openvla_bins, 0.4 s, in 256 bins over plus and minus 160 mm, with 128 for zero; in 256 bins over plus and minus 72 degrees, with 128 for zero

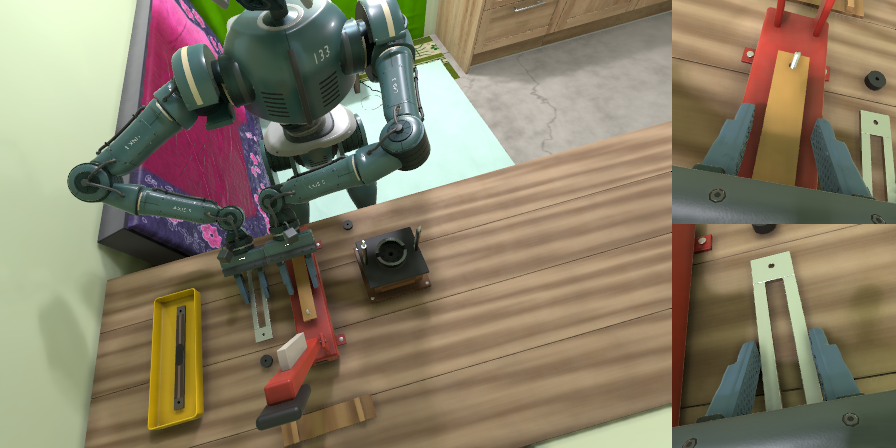R -202 183 846, 27 95 14, -96 27 -2, 41. L -77 143 768, 27 95 16, -96 27 -1, 48. Base. Camera 803, -13 -51 -85

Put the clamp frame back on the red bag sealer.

128 128 128 128 128 128 74 131 103 109 138 124 126 111 128 128 128
